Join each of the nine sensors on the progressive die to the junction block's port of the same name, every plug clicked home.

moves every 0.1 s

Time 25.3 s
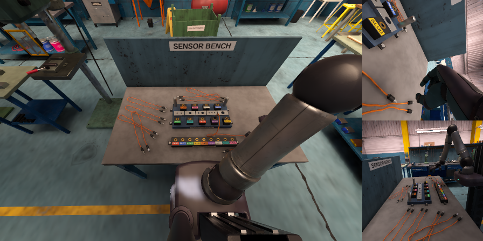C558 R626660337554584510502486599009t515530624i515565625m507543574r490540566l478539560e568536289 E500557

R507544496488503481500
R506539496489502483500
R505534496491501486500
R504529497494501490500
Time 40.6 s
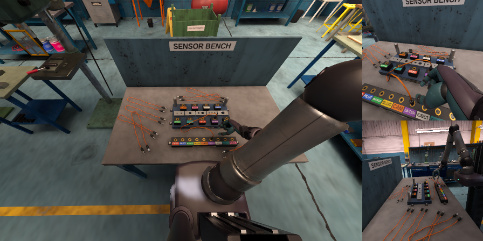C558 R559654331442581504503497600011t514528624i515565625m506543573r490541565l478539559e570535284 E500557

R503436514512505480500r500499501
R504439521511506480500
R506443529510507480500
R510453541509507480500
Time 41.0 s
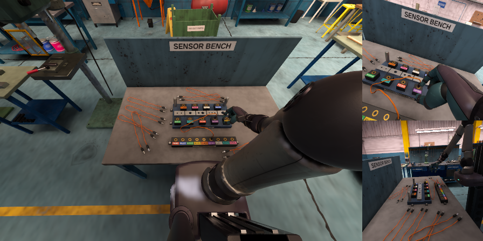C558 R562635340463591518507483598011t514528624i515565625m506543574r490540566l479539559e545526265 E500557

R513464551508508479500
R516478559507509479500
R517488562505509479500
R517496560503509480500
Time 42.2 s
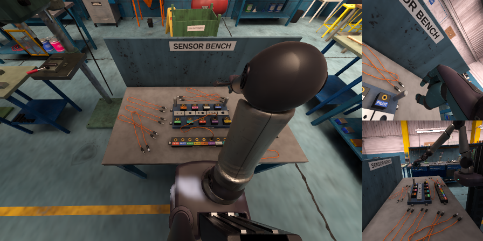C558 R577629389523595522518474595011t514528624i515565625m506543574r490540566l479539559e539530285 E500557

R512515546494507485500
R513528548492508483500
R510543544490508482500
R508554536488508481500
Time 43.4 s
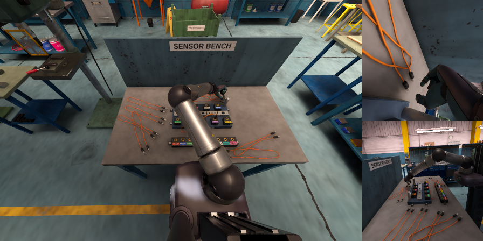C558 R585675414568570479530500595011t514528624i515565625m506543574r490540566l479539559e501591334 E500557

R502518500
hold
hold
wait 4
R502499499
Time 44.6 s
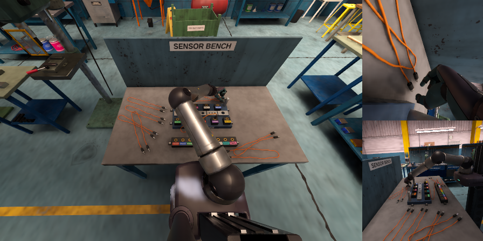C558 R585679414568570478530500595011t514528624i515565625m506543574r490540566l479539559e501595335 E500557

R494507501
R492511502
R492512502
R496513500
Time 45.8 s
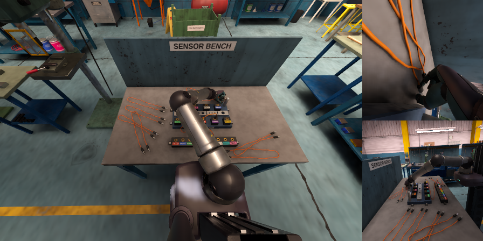C558 R586687414567571478530500595011t514528624i515565625m506543574r490540566l479539559e501601336 E500557

hold
R501500499
hold
Rt500505500i500495500
hold
Rt501505500i501494500
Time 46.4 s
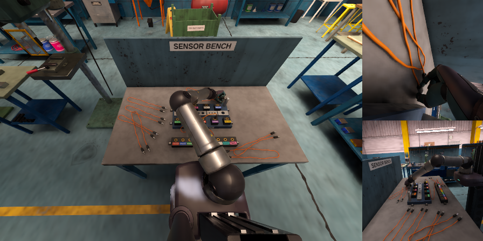C558 R586687414568570478530500595005t515532625i515562626m506543574r490540566l479539559e502601337 E500557

Rt501505500i501494500
Rt500505500i501493500
Rt501503499i501495498
Rt501509497i502489496m500500498r500501498l500500499
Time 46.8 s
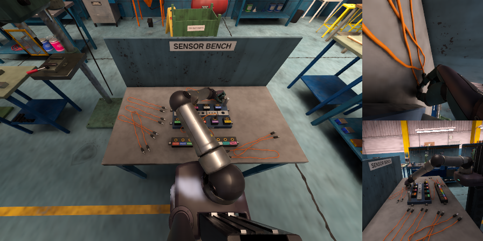C558 R586687414568570478530500595003t515534625i516560626m506543574r490540566l479539559e501601337 E500557

Rt502515494i503483493m500500497r500500497l501500497
R501500499t502517493i503482493m500500497
R501500500t501517494i503481493m500500497r500500497l501501497
R502500501m500500497r500500497
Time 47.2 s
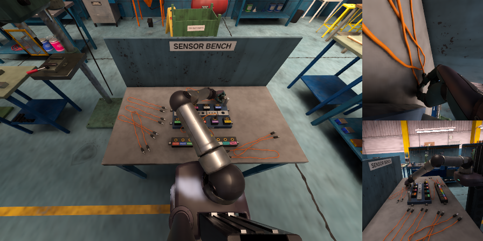C558 R586687414568570478530500595001t515535624i516559626m506543571r490540563l479539556e502601337 E500557

R502500502i503482493m500500497l501501498
Rt502517494m500500497r500500497l500500498
hold
R501498500m500500497r500501497l500500498
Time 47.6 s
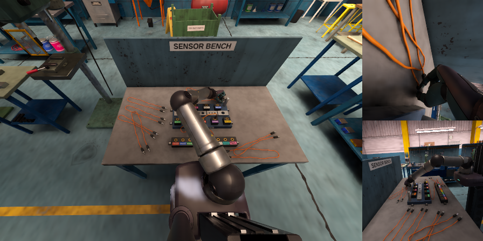C558 R586687415568570478530500595002t515534624i516558625m506544567r490540559l479540553e502601337 E500557

R501495499
R501491499t502515495i503486495m500500497r500501498l500501498
R501487499t501510497i501491497r500501498
R501485499t501509498i501493498m500501498l500501499
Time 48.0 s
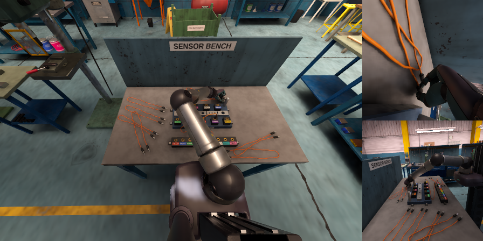C558 R586685414567570478530501595002t515534624i516559626m506544564r490541557l478541551e502600337 E500557

R501486499r500502499
R501489499
Ri501491497
hold
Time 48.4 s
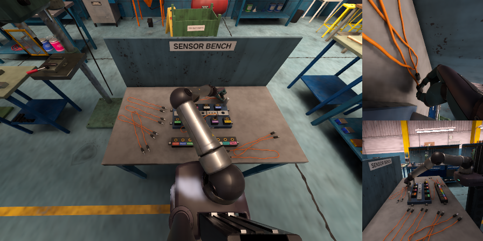C558 R586681415567571478530500595003t515534625i516559626m507545563r490543556l478541551e502597336 E500557

hold
R501499499
hold
hold
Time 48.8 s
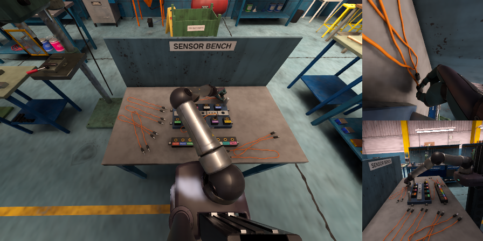C558 R586681415567571478530501595003t515534625i516559626m507545563r490543556l478541551e502596336 E500557

R500489498501500501500
R500479498501499503500
R499470496503498507500
R499466495504498512500
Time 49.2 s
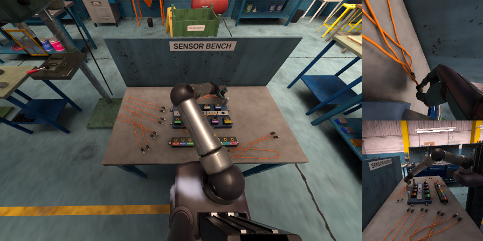C558 R586676414566573480529500596003t515534625i516559626m507545563r490543556l478541551e503590335 E500557

R498462493505497517500
R497458492506496521500
R496456492506496523500t501510497
R496455491506495523500t502511496i502489496
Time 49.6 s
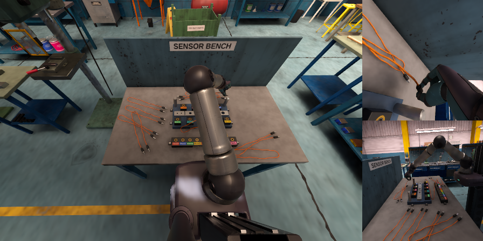C558 R584662412546588488525500597003t515534625i516559626m507545563r490543556l478541551e516567329 E500557

R495455491506495523500t501513496i502487496
R494455490506495523500t502515495i503485495
R491456488505495523500t502516494i503484494l500501500
R488459485505496524500t502518494i503482493
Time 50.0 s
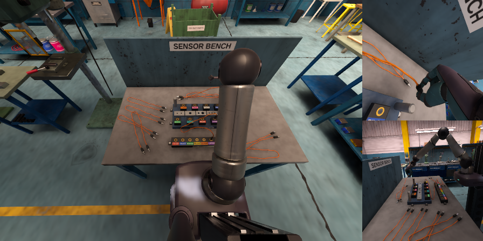C558 R581649410525597495520500598002t515535624i516559626m507545563r490543556l478541551e539548317 E500557

R483464481504495524500
R479470478504495524500
R475478474504495524500
R473486472504495524500
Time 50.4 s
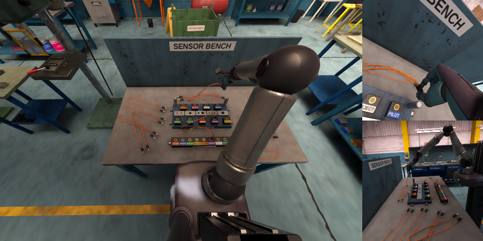C558 R573639403499600501515499599002t515535624i516559626m507545563r490543556l478542551e556539303 E500557

R471494471503495524500
R471501471502495524500
R471508471502495524500
R472515472502496525500
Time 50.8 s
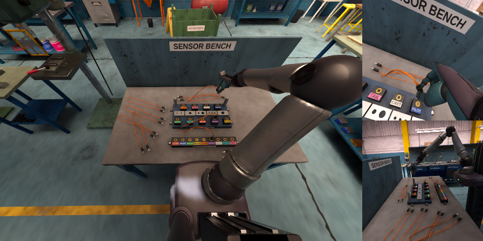C558 R562638394473596503509499600002t515535624i516559626m507545563r490543556l478542551e570539293 E500557

R476523475502496525500
R480530479501496525500
R486536485501495524500
R490539490501495524500t502512496i502488496
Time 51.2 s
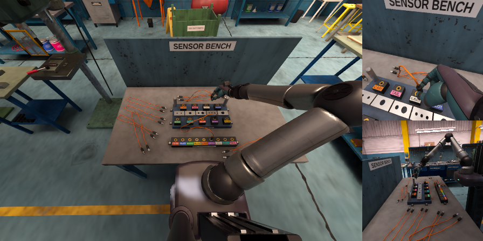C558 R554649387444583502504500600002t515535624i516559626m507545563r490543556l478542551e591550290 E500557

R493539496501495523500t502508498i501492498
R495537501501496520500
R496532509501497515500
R496527515500499509500i501491497
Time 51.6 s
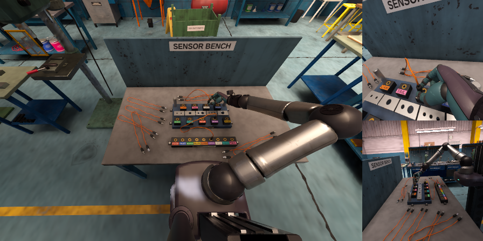C558 R551660388428569500499499600003t516534625i516560626m507545563r490543556l478542551e609572292 E500557

R496519519
R498512518500500501500
R499505512
hold
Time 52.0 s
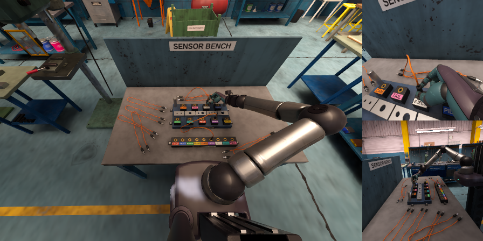C558 R551664393426567500499499600003t516534625i516559626m507545563r490543556l478542551e610579298 E500557

hold
hold
Rt500509497m500500501
hold
R498499499
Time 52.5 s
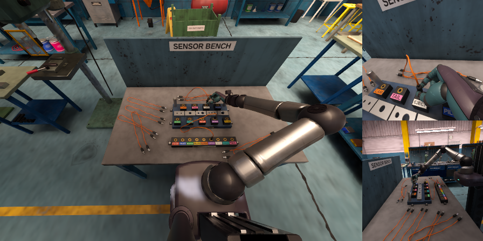C558 R551664394426567500499499600003t516534624i516560626m507545564r490543556l478542551e610579298 E500557

hold
hold
hold
hold
R499501499502500500500
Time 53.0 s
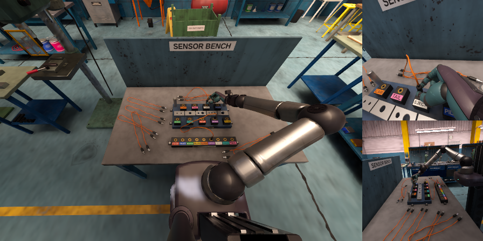C558 R550664394426567500499499600003t515535624i516560626m507545564r490543556l478542551e610579298 E500557

R499502499503500500500
R499504499504500501500
R499504499504500501500
R499505499
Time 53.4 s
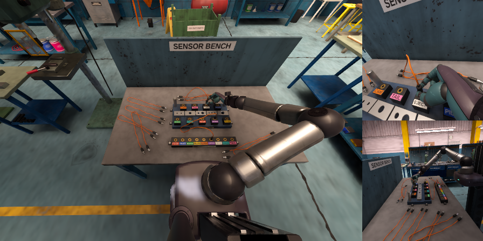C558 R550666394426567502499495600003t515535624i516560626m507545564r490543556l478542551e612583297 E500557

R499504499502500500500
R499504499
R499503499
R500503499501500500500
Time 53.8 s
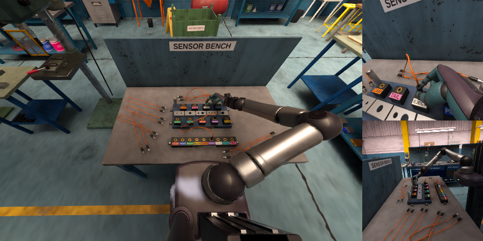C558 R550667394426567503499494600002t515535624i516560626m507545564r490543556l478542551e613585297 E500557

R500504499502500500500
R500504499503500500500t500510497i502489496
R499505498503500500500t499511497i502487496m500500499
Rt498513496i502486495
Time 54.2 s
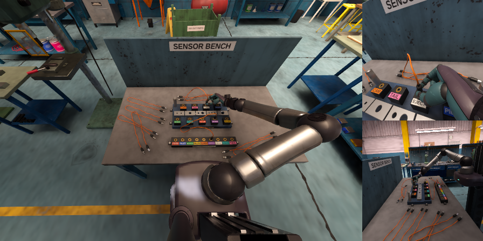C558 R550668394425566505499491600002t517535624i516559626m507545564r490543556l478542551e615588296 E500557

R499504499502500499500t498515495i502484495
Rt498516494i503483493
R498503499t498517494i503482493
hold
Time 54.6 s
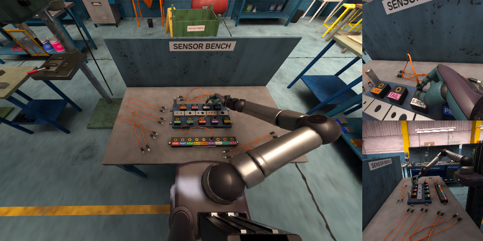C558 R550668394426566506499489599002t517535624i516559625m507545563r490543556l478542551e616589295 E500557

hold
R498505498501500500500t499525490i504476489
R498507497503500500500t500527488i505473487
R498509497505500500500t500528488
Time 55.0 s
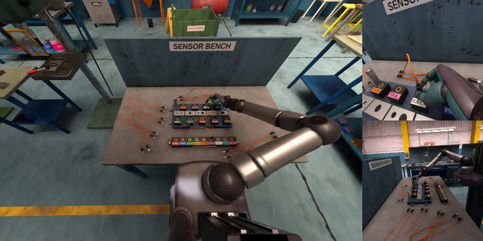C558 R550668394425566507499488599001t517535624i518559626m507545563r490543556l478542551e616591295 E500557

R498510497506500500500i503472487
R497511497506500499500
R498509498506500499500
hold
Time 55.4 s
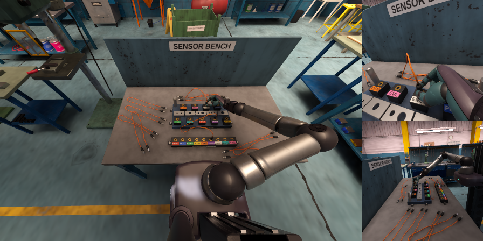C558 R550670394425566511499482598001t517536624i516559626m507545563r490543556l478542551e620598291 E500557

R498506499502500500500
R498505499t498526489i505471486
hold
hold
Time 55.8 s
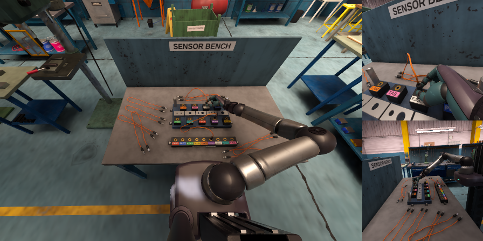C558 R550670394425565513499479598001t517536624i516559626m507545563r490543556l478542551e620600290 E500557

R498503499496500499500
R498501500493500499500
R499499500491500499500
R499498500491500500500
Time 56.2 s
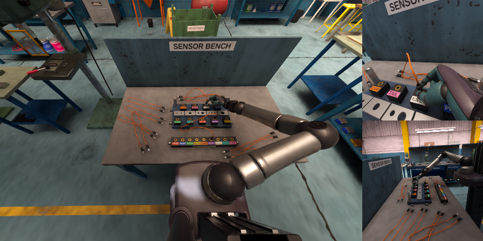C558 R550670393426566509499486599001t516536624i516559626m507545563r490543556l478542551e618595293 E500557

hold
hold
hold
hold
hold
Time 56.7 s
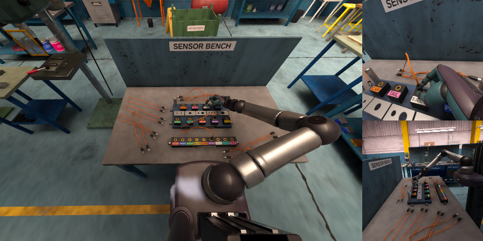C558 R550670393425566506500490600001t515536624i516559626m507545563r490543556l478542551e616590295 E500557

hold
Rt500514495i502484494
Rt501500500i500499500
Rt500498500i500502500
Rt500496500i500504500
R499499499t500494500i500505499m500500502r500499502l500499501
